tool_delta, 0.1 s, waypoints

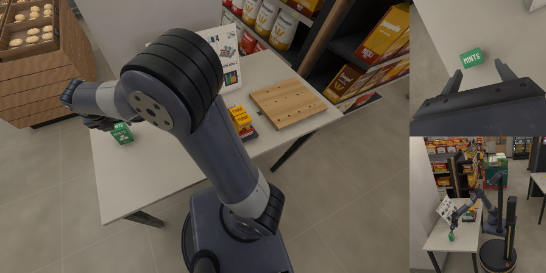R -326 515 364, -12 95 30, 95 2 31, 78. Base. Head -9 58. Camera 1505, 0 85 52, 100 0 0

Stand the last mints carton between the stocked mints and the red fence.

R501488504501503491501 B500500500 E499499
